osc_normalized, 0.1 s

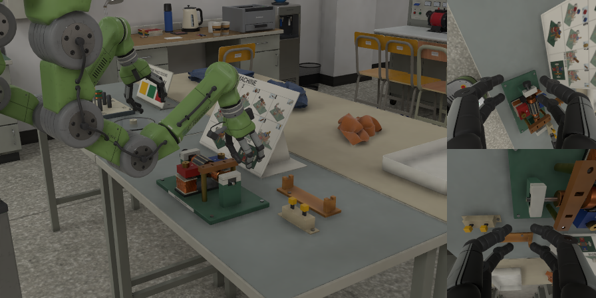R 570 -228 957, 33 -4 -94, 19 98 2, 30, tips 19 -23 146, 18 23 147, -18 22 147, -18 -23 147. L 527 156 1057, 41 -3 -91, 80 -47 38, 60, tips 19 38 147, 18 -38 146, -18 -38 146, -18 38 146. Base. Camera -435 -1195 1488, 64 68 -34, 72 -69 -2

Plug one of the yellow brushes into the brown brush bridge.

[0.031, -0.132, -0.023, -0.003, -0.021, -0.005, 0.53, 0.000, 0.000, 0.000, 0.000, 0.000, 0.000, 0.000, 0.000, 0.000, 0.000, 0.000, 0.000, 0.000, 0.000, 0.000, 0.000, 0.000, 0.000, 0.05, 0.000, 0.000, 0.000, 0.000, 0.000, 0.000, 0.000, 0.000, 0.000, 0.000, 0.000, 0.000, 0.000, 0.000, 0.000]
